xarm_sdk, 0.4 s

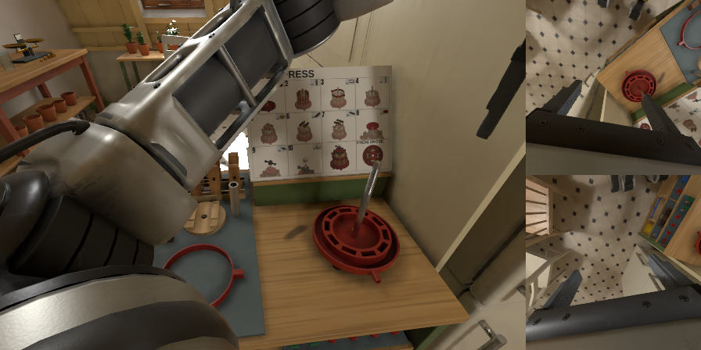R 369 -283 423, 0 0 -100, 0 100 0, 110. L 430 55 427, -2 0 -100, -10 100 0, 99. Base. Head 52 37. Camera 94 68 540, 50 63 -60, 78 -62 0
right.set_servo_cartesian([368.9, -283.5, 422.8, 179.9, 0.0, 180.0])
right.set_gripper_position(850)
left.set_servo_cartesian([430.1, 55.0, 426.9, -180.0, -1.1, -174.4])
left.set_gripper_position(763)
base.move(0.0, 0.0, 0.0)
head.move(51.6, 36.7)

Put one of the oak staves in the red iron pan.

right.set_servo_cartesian([368.7, -283.0, 423.0, 180.0, 0.0, 180.0])
left.set_servo_cartesian([420.3, 138.1, 389.3, -179.9, -6.1, -152.6])
left.set_gripper_position(263)
base.move(-0.2, 0.0, 0.0)
